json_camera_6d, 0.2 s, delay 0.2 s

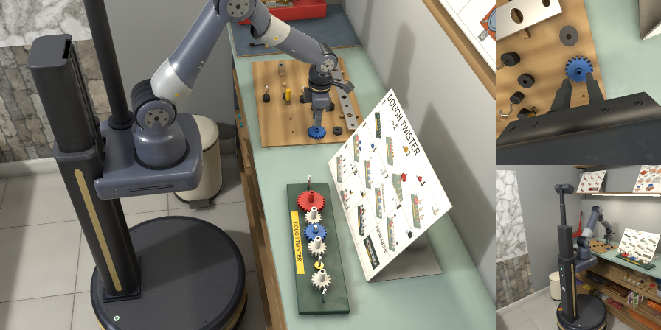R 214 -142 1677, 2 70 71, 3 71 -70, 28. Base. Camera 1162, -2 -70 -71
{"arm": {"position": [0.214, -0.142, 1.677], "rotation": [0.999, -0.039, 0.010, 0.034, 0.709, -0.704], "gripper": 0.028}, "base": [0.000, 0.000, 0.000]}

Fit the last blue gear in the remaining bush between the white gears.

{"arm": {"position": [0.214, -0.141, 1.676], "rotation": [0.999, -0.039, 0.009, 0.034, 0.709, -0.704], "gripper": 0.028}, "base": [0.000, 0.000, 0.000]}
